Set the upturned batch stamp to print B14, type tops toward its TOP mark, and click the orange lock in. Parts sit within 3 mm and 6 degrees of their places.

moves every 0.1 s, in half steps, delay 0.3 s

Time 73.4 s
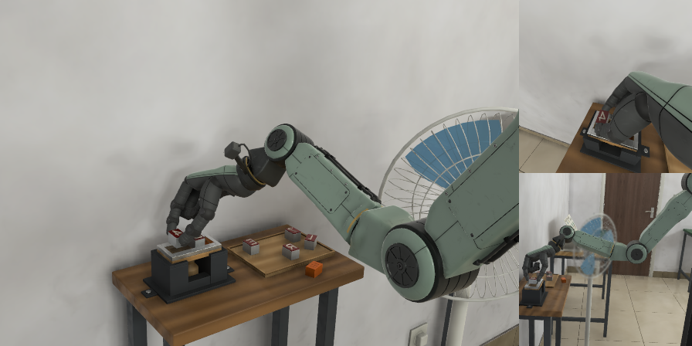C518 R466613497451581468441497581015t519531648i521577650m509554576r486552568e558585420

R500502500500498500500
R497502499
R495504497498500501500
R493506498
R496508499
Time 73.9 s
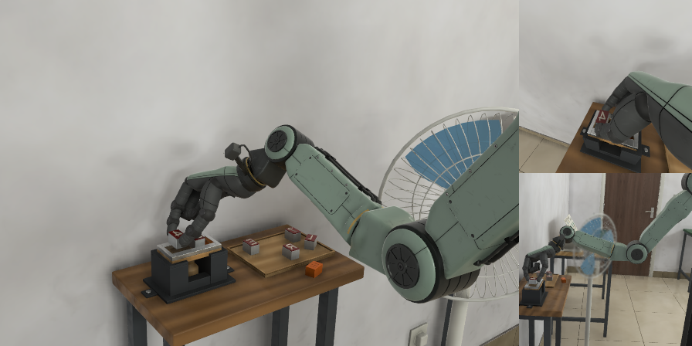C518 R466614497451581468441497581015t519531648i521577650m509554576r486552568e558585420

R498510501
R500510500
R499508498
R497506497
R494504495
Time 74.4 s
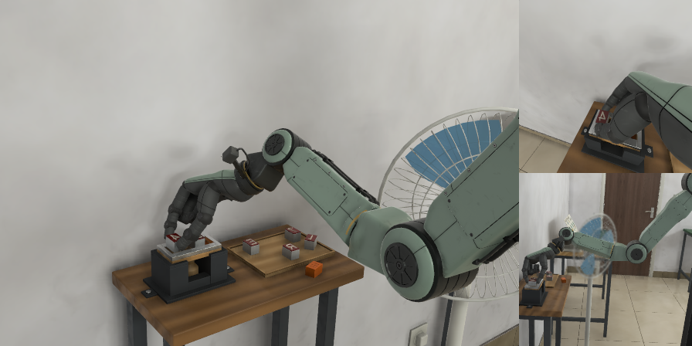C518 R465616497451581467441498581015t519531648i521577650m509554576r486552568e557584421

hold
hold
R497504497t502513497i502487497
Rt501506499i501494499
Rt499500500i500500499
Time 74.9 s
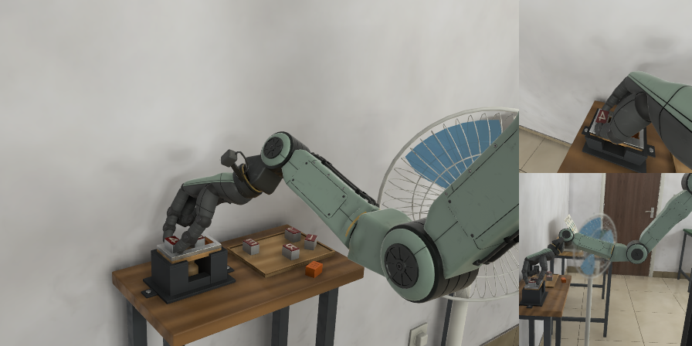C518 R464616496451581467441498581015t520532648i521577650m509554576r486552568e557585420

Rt499499500i500500499
Ri500500499
Rt499498500
Rt500497500i500501500
R499502498t499493500i499506500m500499502r500499502
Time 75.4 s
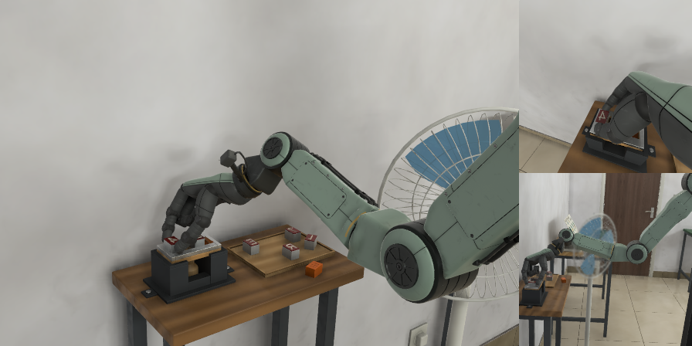C518 R464617496451581467441498581016t520531648i520579650m509554576r486552568e557585420

R499494498t499492500i499508500m500499506r500498506
R502484499502500499500t498492500i499506500m500498509r500499506
R516474510506498494500t500497500i500502500m499499509r500499507
R532470522512494484500t500502500m499500507r500499506
R552476534520490475500m500500503r500499505
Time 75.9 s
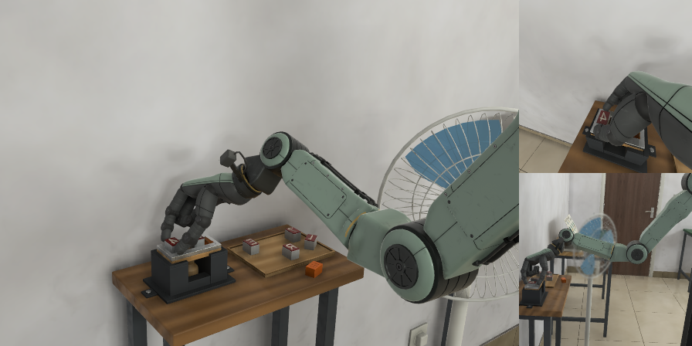C518 R464616496451581467441498581024t520525648i520585650m509553579r486550570e557585420

R568484544525486467500m500500502
R575490546531486463500
R577490545532486463500
R579492545533484465500m500501501
R577494547533484465500
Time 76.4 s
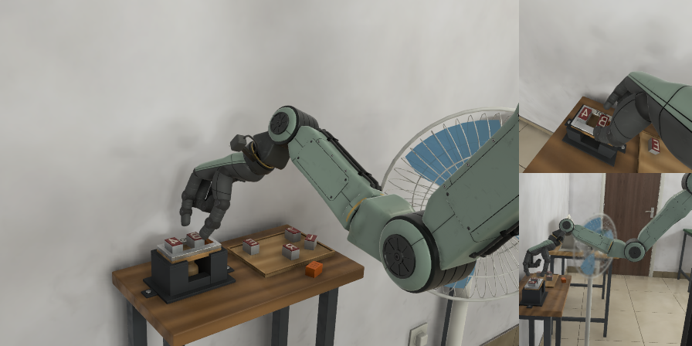C518 R475611503468592477435497576026t520525648i520587650m508552588r486549579e557582424

R577496547536486466500
R577500545536486468500
R576514541537486470500
R573528538535488472500
R570542537534488475500
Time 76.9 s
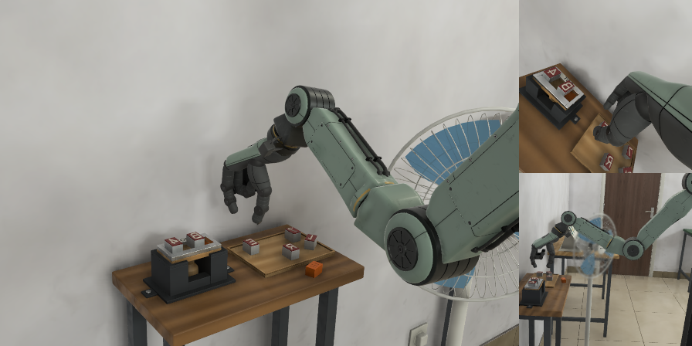C518 R498609518501600506424497565026t519525648i520587650m508552589r486549579e560582426

R568554538534488475500
R566558536535488477500
R563554535533488479500
R549542524525492486500
R533528517516494491500
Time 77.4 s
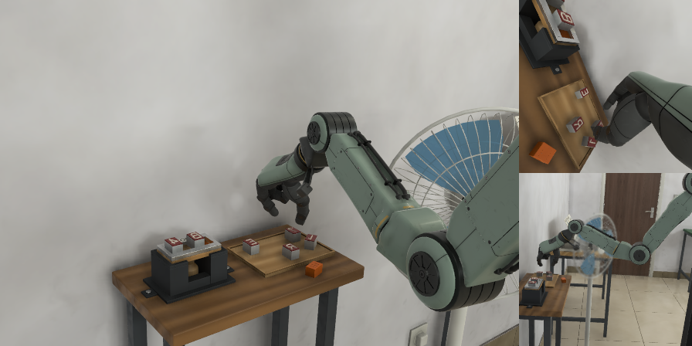C518 R519618530523589540416497554026t519525648i520587650m508553589r486549579e567588419

R515514508509496495500
R503504501504500499500
hold
R500500500
R502502499500498500500
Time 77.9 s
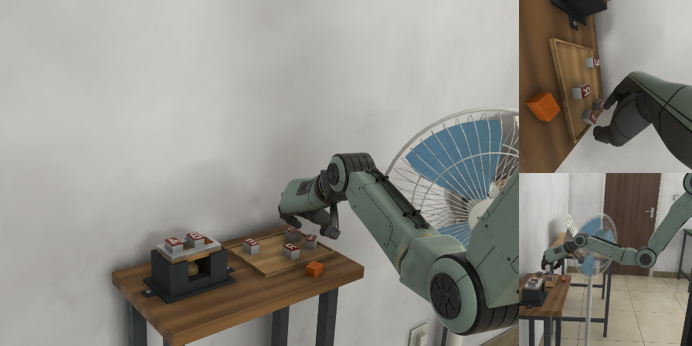C518 R531627538529576558412497547026t519525648i520587650m508553589r486549579e572592413

R502508499500494500500t500504500i500496500
R503516501500490500500
R503524501500488500500
R501528502500490500500t500503500i500497500
R500524500500494500500t500501500
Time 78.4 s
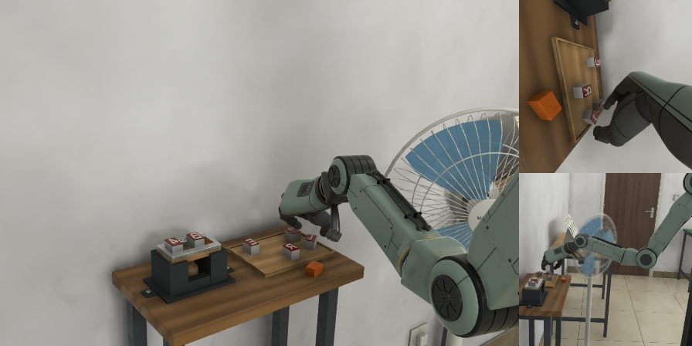C518 R531627538528575559411497546025t520526648i520586650m508553589r486549579e572592413

R500514500t500499500i500500501
Ri500501500
R502502499t500505500i500494499m500500499r500500499
Rt500500501i500498500m500500501r500499500
Rt500500501i500499500m500500501
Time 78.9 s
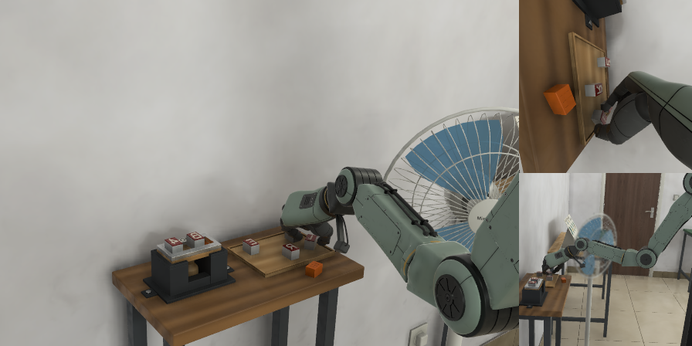C518 R531633538524575561408497539019t520529648i520583650m508553589r486549579e573592413

Rt499500500i500500501m500500501r500500501
R499502498t500505500i500496500
R499504498t500506500i500495500
Rt500505500i501494500
Rt500505500i501495500
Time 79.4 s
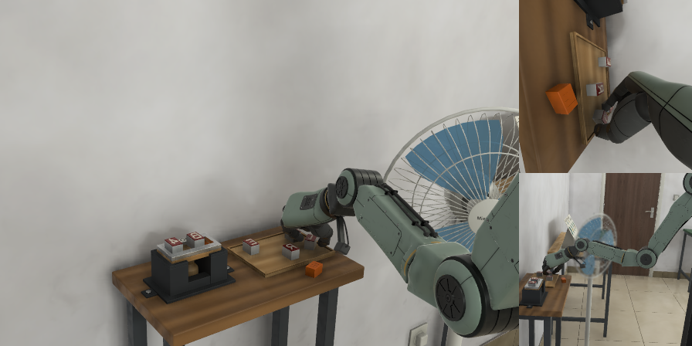C518 R531634538524575561408497540017t519530649i520581650m508552590r486548580e574593413

Rt500505500i501494500
Rt500502499i500497499
Rt501507497i501491497m500500497r500500498
R500498500t501513496i502486495m500499496r500500496
R500490500t501516495i502485495
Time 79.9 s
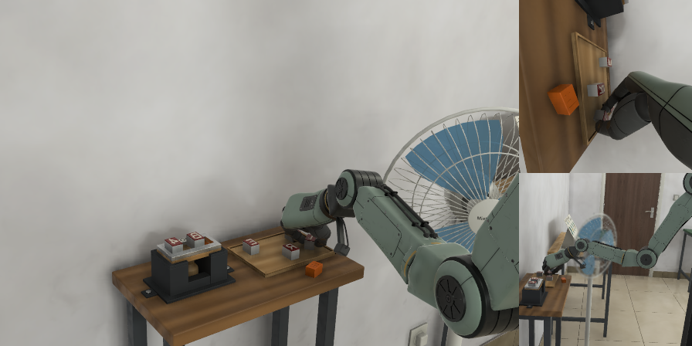C518 R531634538524575561408497540008t519536649i521574651m508552590r486548580e574593412

R497480499t501515496m500500496r500500496
R492468488m500500496r500500497
R482460474m500500496r500500497
R464464452500504500500m500500496r500501497
R449470430500506500500
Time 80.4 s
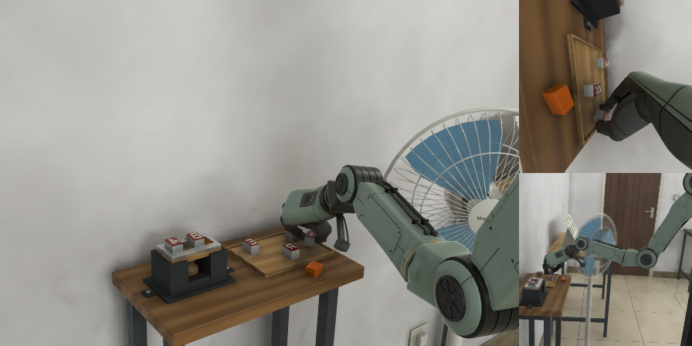C518 R531631537524575561408497539006t519537648i521573650m508552585r486549575e574593412

R441474418500506500500m500500496r500501497
R440474416500506500500
R441478418500506500500m500501497r500501497
R441486418500508500500
R442504422499514498500
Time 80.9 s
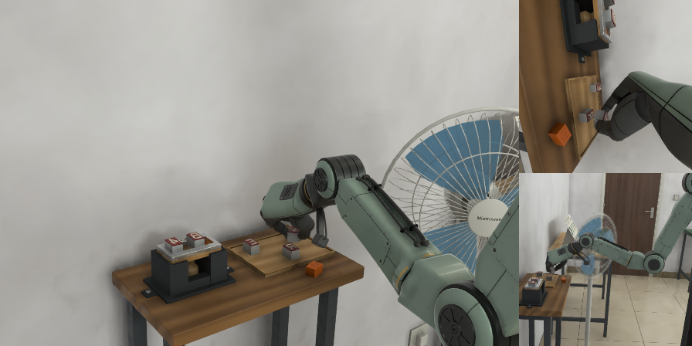C518 R519622520526575561410497543006t519537648i521573650m508552579r486550570e572596403

R443526425499522498500m500501499r500501499
R444544427500528500500
R446554433500530500500
R456552447500526500500
R470542463500518500500
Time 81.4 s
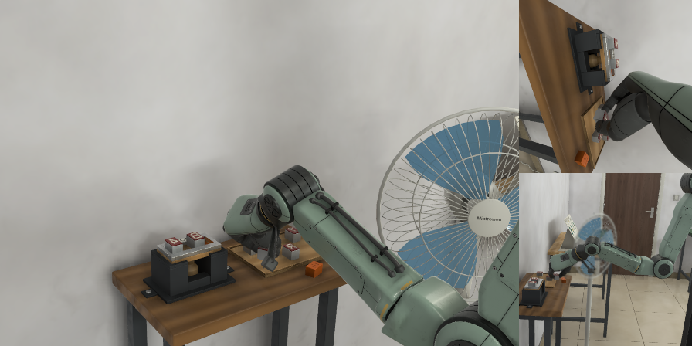C518 R504623498535575556417497556007t519537648i521573650m508554576r486551568e569599392

R486530481498510501500
R496516495
hold
R500502500
hold
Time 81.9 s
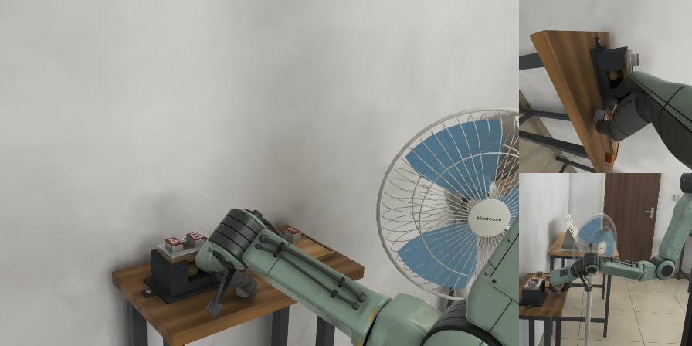C518 R496635487545575549428497570007t519537648i521573650m508554576r486551568e563598389

hold
R500500500t502511497i502489497
Rt500504499i500496499
R500502500t500499500i500501500
hold
R500500500t500499500
Rt500499500i500501500
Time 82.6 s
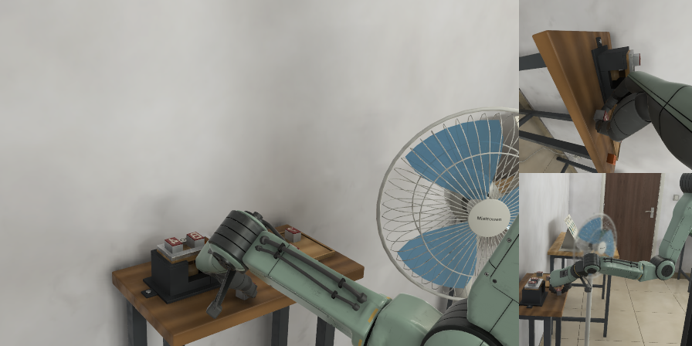C518 R496636487544575549428497569008t520537648i521573650m508554576r486551568e563598389

Rt500497500i499503500
R500498500t500493500i499508500m500499503r500499503
R500490500t500491500i499510500m500498505r500497507
R500482500500498500500i499508500m500499509r500497508
R502474499500488500500t500497500r500499507
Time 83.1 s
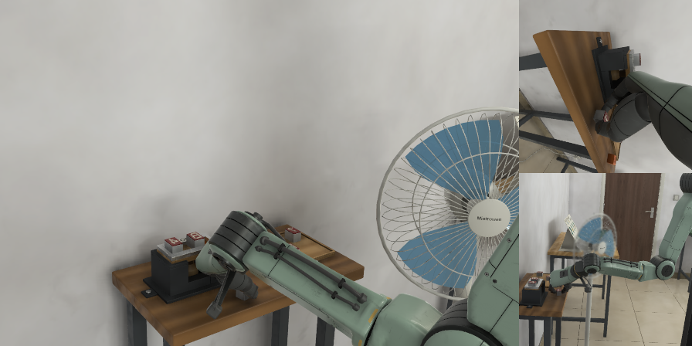C518 R496636487544575549428497569012t519534648i521576650m508554576r486551568e563598389

R506472498500476500500r500500505
R508482498498462501500m500500503
R508492498498452501500r500500502
R508496498498450501500m499500503
R508498500499452503500m499500503
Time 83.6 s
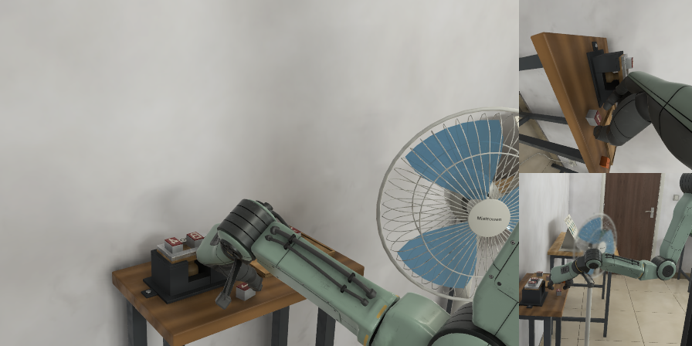C518 R496630487539575553422497562025t519526648i520586650m508553585r486549578e566599388

R508498500499454503500
R508498500498454501500
R507498502498454501500
R507498502498452501500
R507498502497448499500
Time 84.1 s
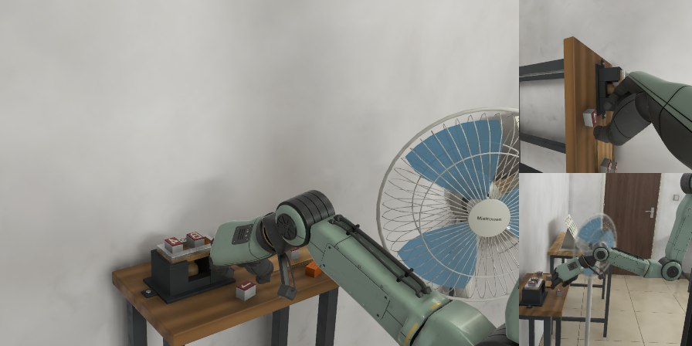C518 R497629487512576564402497522024t519526648i520587650m508552589r486549579e576601384

R508498504496446499500
R508498504496442499500
R508496504496438499500
R508496506496438499500
R508498506497440499500
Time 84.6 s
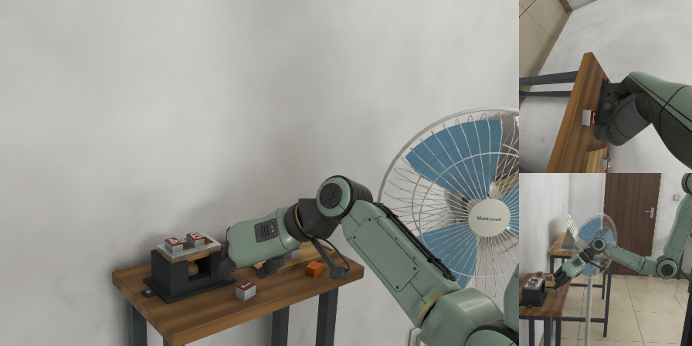C518 R497628487482577561403497475025t519526648i520587650m508552589r486549579e577600390

R506498505497452497500
R503498503497468497500
R503500501497484499500
hold
hold
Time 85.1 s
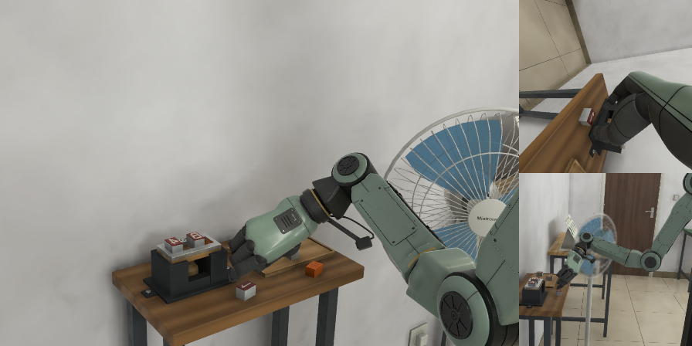C518 R498627487453578542430497428025t519526648i520587650m508552589r486549579e573594409

R499500498499500498500
hold
hold
R499508503
R499516503500498500500
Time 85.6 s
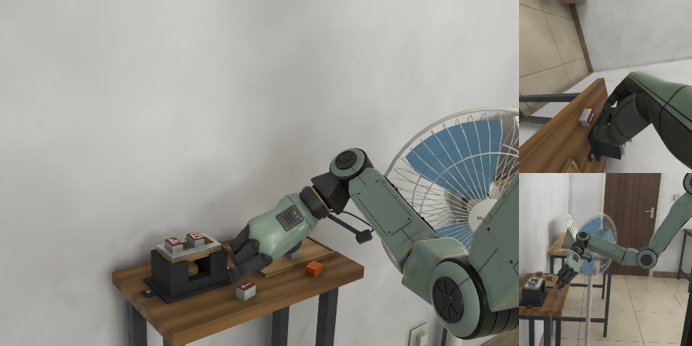C518 R498627487451578538436497424025t519526648i520587650m508552589r486549579e572593412

R501524502499498498500
R501530502499498498500
R499524503
R500516500
hold
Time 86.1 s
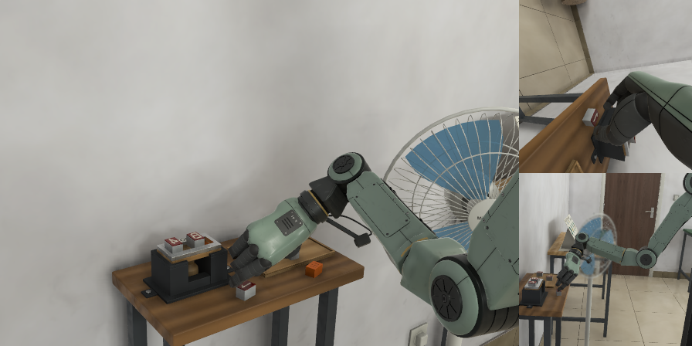C518 R498630488451579537436497423025t519526648i520587650m508552589r486549579e572592413

hold
hold
hold
R500502500t500503500i500496500
R500504500t500505500i500494500
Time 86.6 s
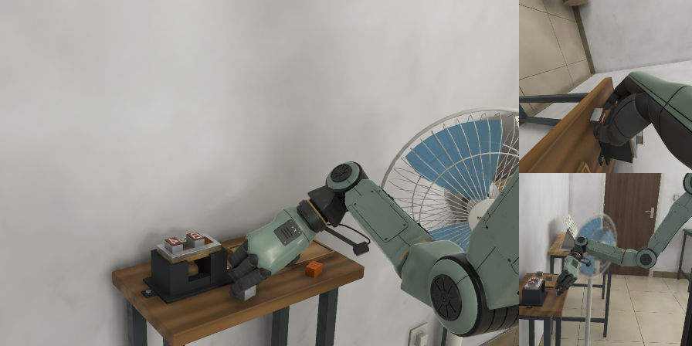C518 R498634488451579537437497423025t519526648i520587650m508552589r486549579e572592413

Ri500494500
Rt500504500i501493500
Rt500503500i501493500
Rt500503500i501493500
Rt501504499i501494498m500500499
R500498500t501511498i501490497m500500496r500500497
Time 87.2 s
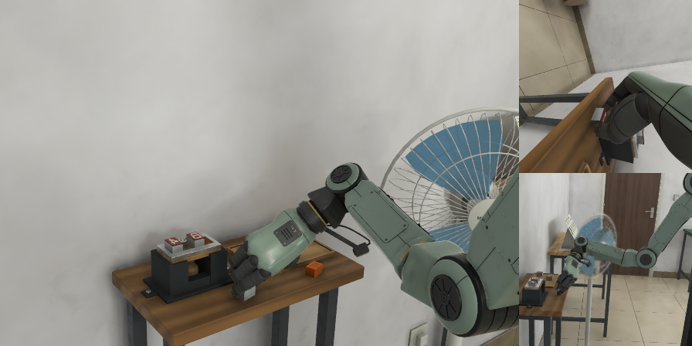C518 R498635488451579537437497423016t519531649i520580651m508552590r486549579e572592413

R498490501500502500500t502516496i502486495
R496478501500506500500m500500496r500500496
R486456502500524500500t501517496i502485496m500500496r500500497
R472438504500542500500r500500497
R463430503500552500500m500500496r500500497
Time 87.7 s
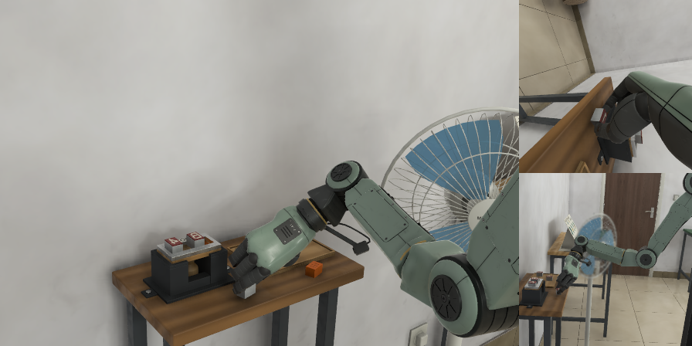C518 R498633488452579537436497423014t520531649i521577650m508552586r486549577e572592413

R460430506502558499500m500500496r500501497
R461440508502558499500
R461452508501558502500m500500497r500501497
R461462510501558502500m500501497r500501497
R461476510503556501500
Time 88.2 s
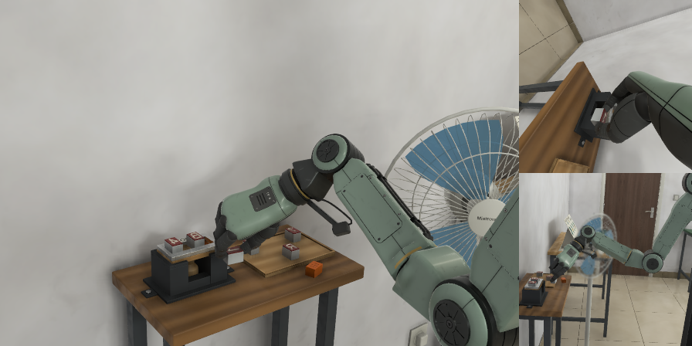C518 R490616490473580554409498458014t519532648i520577650m508553580r486549572e570595404

R461488510502556499500t502516496m500501498r500501498
R461496510502556499500
R462496512502556499500
R462496514502556499500
R460496514502556499500
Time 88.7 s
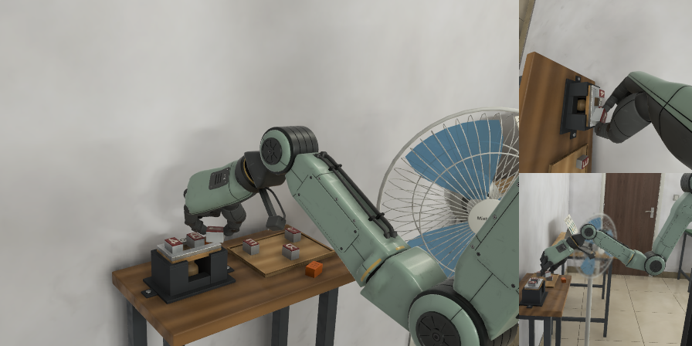C518 R481609493505580560401498511014t519532648i520577650m508554576r486551568e563595400

R459496515502558499500
R460498514500558500500
R464502513500554500500
R470504511501544497500
R483508505501528497500
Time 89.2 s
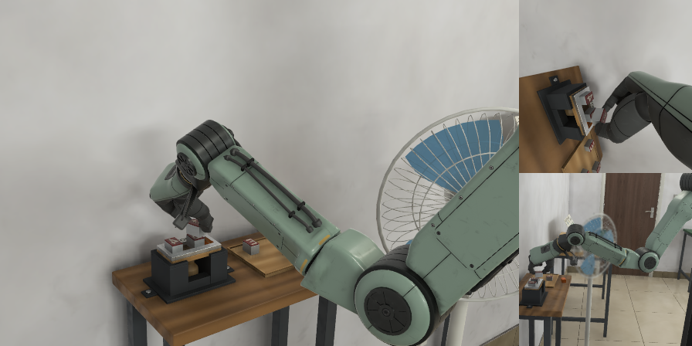C518 R472608496535579550421497561014t519532648i520577650m508554576r486551568e546588403

R494512502500514500500
hold
hold
hold
hold
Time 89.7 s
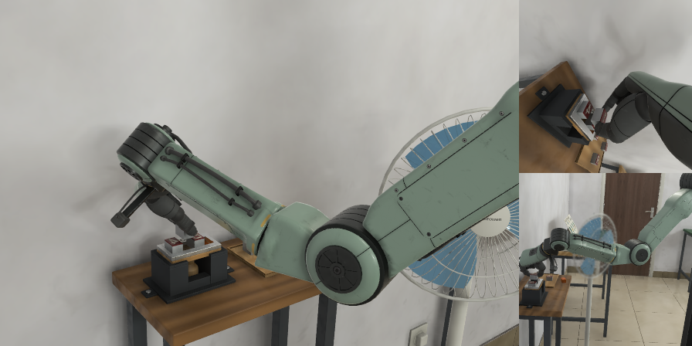C518 R467610498548579538442497581014t519532648i520577650m508554576r486551568e531578407

R499502503
R499506503500498500500
R501508504
R501510502
R500510500
R500510500
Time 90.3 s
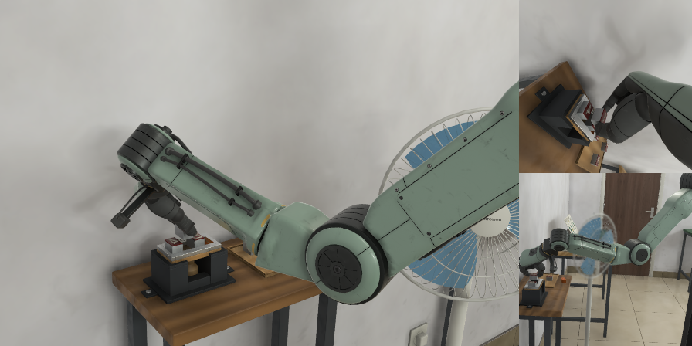C518 R467610498548579538441497581014t519532648i520577650m508554576r486551568e531578408

R500510500
R500510500
R500512500
R500510500
R500510500
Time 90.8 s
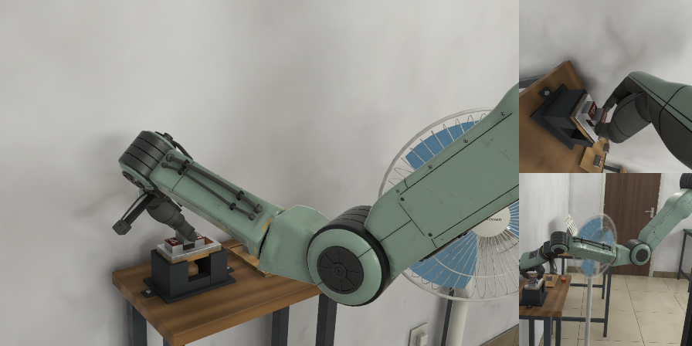C518 R467613499548579538441497581014t519532648i520577650m508554576r486551568e532578407

R500510500
R499510498
R497508499
R495504497
hold
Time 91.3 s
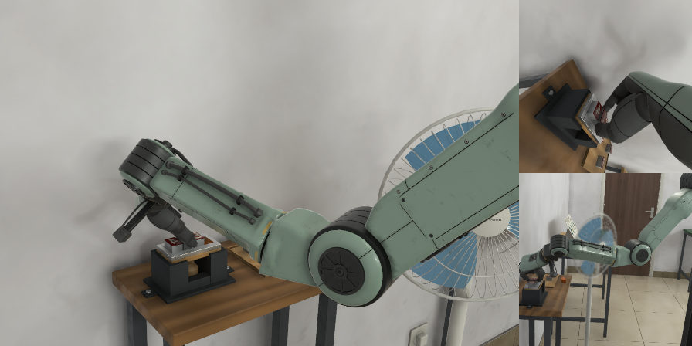C518 R467616499548579538441497581014t519532648i520577650m508554576r486551568e532578407

hold
Rt503515497i502485496r500501500
Rt502507498i501493498
R497502499t500500499i500501500r500499500
Rt500499500r500499500
hold
